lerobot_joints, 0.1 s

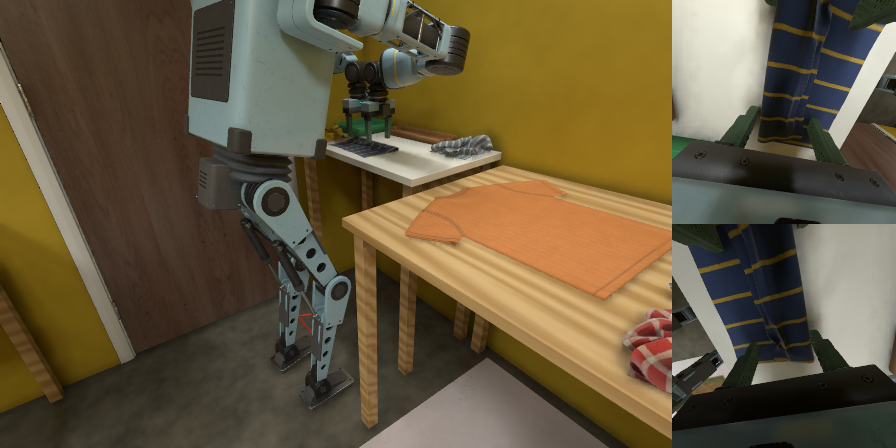R joints 86 10 -96 93 70 -82 2, 401 17 847, 0 0 -100, 99 -12 0, 70. L joints 109 28 -124 105 84 -58 -19, 419 137 847, -1 0 -100, -99 12 1, 70. Torso joints 481. Base. Camera -471 -869 1127, 54 72 -44, 78 -62 -6
{"right_j1.pos": 86.3, "right_j2.pos": 10.3, "right_j3.pos": -95.7, "right_j4.pos": 92.7, "right_j5.pos": 70.1, "right_j6.pos": -82.1, "right_j7.pos": 1.6, "right_grip.pos": 64, "left_j1.pos": 109.0, "left_j2.pos": 27.6, "left_j3.pos": -124.1, "left_j4.pos": 105.1, "left_j5.pos": 84.2, "left_j6.pos": -57.8, "left_j7.pos": -18.9, "left_grip.pos": 64, "t1.pos": 481.3, "forward.pos": 0.0, "left.pos": 0.0, "turn_left.pos": 0.0}

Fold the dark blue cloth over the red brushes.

{"right_j1.pos": 86.3, "right_j2.pos": 10.3, "right_j3.pos": -95.7, "right_j4.pos": 92.7, "right_j5.pos": 70.1, "right_j6.pos": -82.1, "right_j7.pos": 1.6, "right_grip.pos": 61, "left_j1.pos": 109.0, "left_j2.pos": 27.6, "left_j3.pos": -124.1, "left_j4.pos": 105.1, "left_j5.pos": 84.2, "left_j6.pos": -57.8, "left_j7.pos": -18.9, "left_grip.pos": 61, "t1.pos": 481.3, "forward.pos": 0.0, "left.pos": 0.0, "turn_left.pos": 0.0}
